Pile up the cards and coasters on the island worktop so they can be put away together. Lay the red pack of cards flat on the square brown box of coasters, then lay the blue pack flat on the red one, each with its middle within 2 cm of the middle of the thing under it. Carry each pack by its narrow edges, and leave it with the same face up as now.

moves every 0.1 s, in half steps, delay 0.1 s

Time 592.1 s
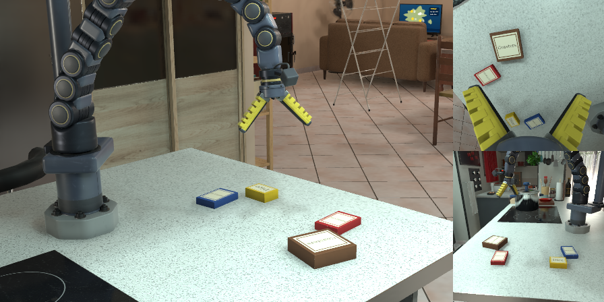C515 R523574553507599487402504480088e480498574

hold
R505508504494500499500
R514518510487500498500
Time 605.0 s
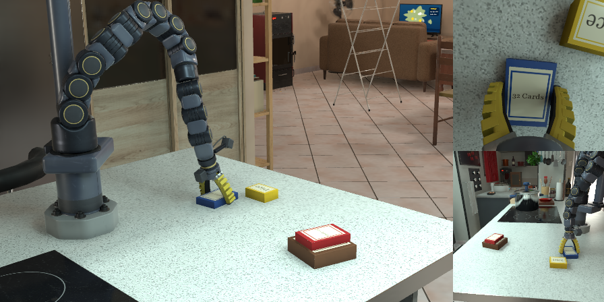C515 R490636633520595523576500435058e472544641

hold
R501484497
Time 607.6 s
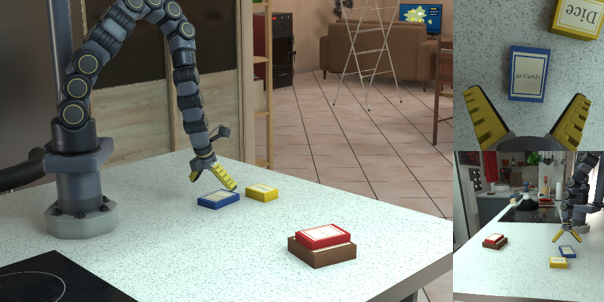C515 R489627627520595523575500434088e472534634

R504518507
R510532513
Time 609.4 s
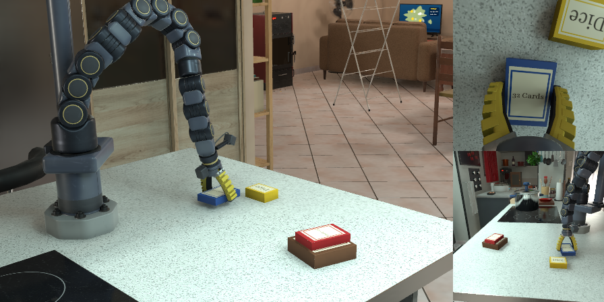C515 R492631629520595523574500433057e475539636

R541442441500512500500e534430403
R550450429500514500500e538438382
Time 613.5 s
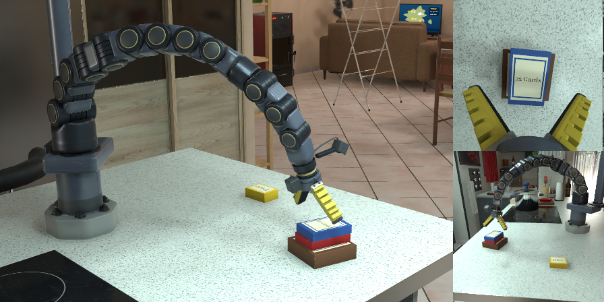C515 R541612547528595512543499410088e492531557

R463450483
R473462486
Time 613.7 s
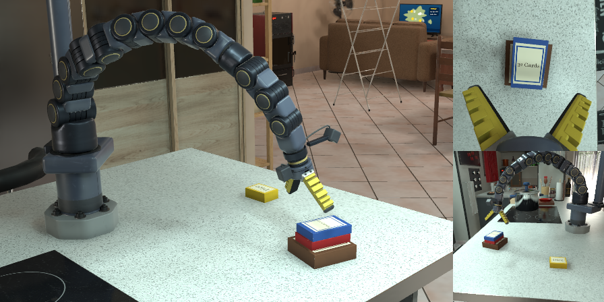C515 R537607545528595512543499410088e490528557

R484480493
hold
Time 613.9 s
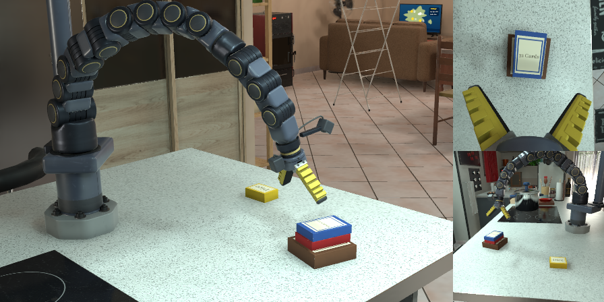C515 R534602544528595512543499410088e488523558

R500500500
hold
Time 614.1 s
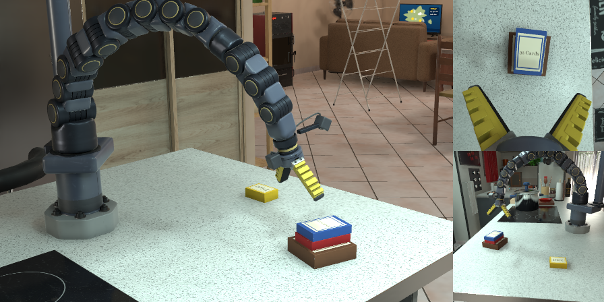C515 R534602544528595513543499410088e488523558

hold
hold
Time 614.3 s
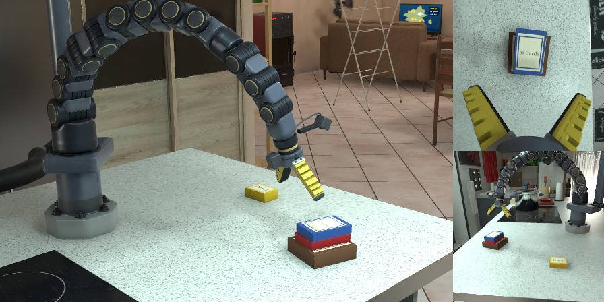C515 R534602544528595513543499410088e488523558

hold
hold
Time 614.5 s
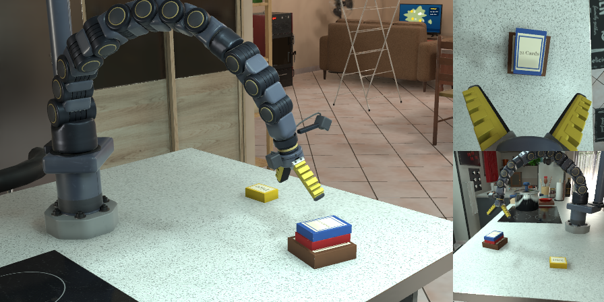C515 R534602544528595513543499410088e488523557

hold
hold
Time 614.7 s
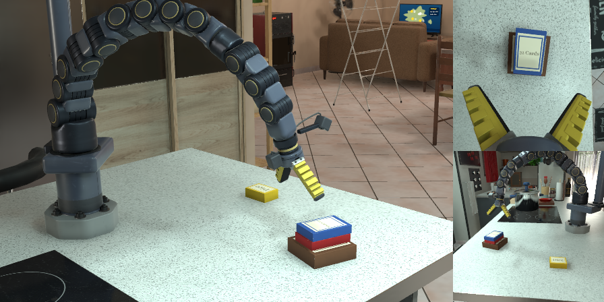C515 R534602544528595513543499410088e488523557

done
